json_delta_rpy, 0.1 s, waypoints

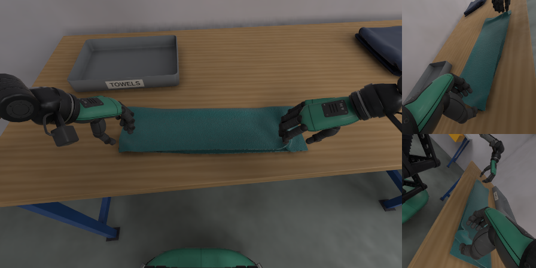R 418 -245 50, 15 6 -99, 5 100 7, 45, tips 15 16 124, 21 77 125, 4 77 125, -12 77 121, -27 79 110. L 432 207 50, 1 0 -100, -75 67 0, 33, tips 15 -23 124, 21 -71 126, 4 -71 125, -13 -72 121, -28 -74 109. Base. Head 0 45. Camera 150 0 448, 58 0 -81, 0 -100 0

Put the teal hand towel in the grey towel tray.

{"right": {"position": {"x": 0.2, "y": 3.2, "z": 5.9}, "rotation": {"roll": 2.3, "pitch": 0.0, "yaw": 0.3}, "thumb": {"thumb_x": 0.2, "thumb_y": 0.8, "thumb_z": 0.0}, "index": {"index_x": 0.0, "index_y": -0.6, "index_z": 0.0}, "middle": {"middle_x": 0.0, "middle_y": 0.1, "middle_z": 0.0}, "ring": {"ring_x": 0.0, "ring_y": -0.4, "ring_z": 0.0}, "little": {"little_x": 0.3, "little_y": -0.5, "little_z": 0.0}}, "left": {"position": {"x": 10.6, "y": -37.2, "z": 6.6}, "rotation": {"roll": 0.0, "pitch": -0.4, "yaw": -7.5}, "grip": 0.42, "thumb": {"thumb_x": -0.1, "thumb_y": 4.4, "thumb_z": 0.0}, "index": {"index_x": 0.0, "index_y": -4.5, "index_z": 0.0}, "middle": {"middle_x": 0.0, "middle_y": -4.6, "middle_z": 0.0}, "ring": {"ring_x": 0.0, "ring_y": -4.7, "ring_z": 0.0}, "little": {"little_x": 0.0, "little_y": -4.6, "little_z": 0.0}}, "base": {"forward": -0.9, "left": -0.1, "turn_left": 0.0}, "head": {"pan": 0.0, "tilt": -0.3}}
